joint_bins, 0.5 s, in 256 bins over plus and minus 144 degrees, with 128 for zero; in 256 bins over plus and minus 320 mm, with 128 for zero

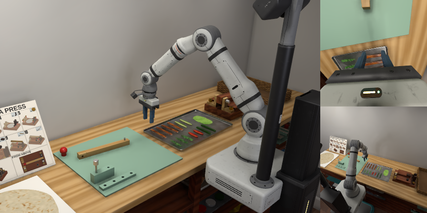R joints -12 37 98 0 45 108, 607 115 108, 1 0 -100, 100 -10 1, 44. Torso joints 560. Base. Camera -612 1223 890, 66 -64 -40, -69 -73 4

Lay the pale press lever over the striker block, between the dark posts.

117 135 117 128 132 140 102 128 128 128 128
